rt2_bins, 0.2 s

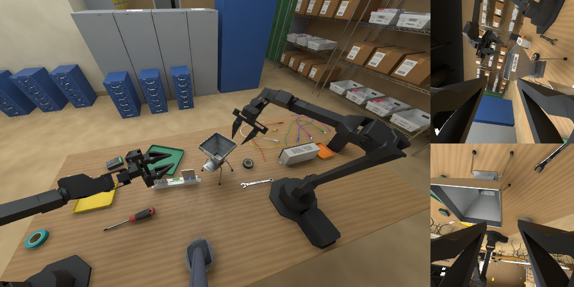R 284 -262 255, -16 59 -79, -84 -50 -20, 44. L 282 19 244, 16 -99 -5, -19 2 -98, 42. Camera -84 -28 670, 65 -24 -72, -34 -94 0

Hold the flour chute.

0 128 128 128 128 128 128 85 127 94 130 127 107 128 93
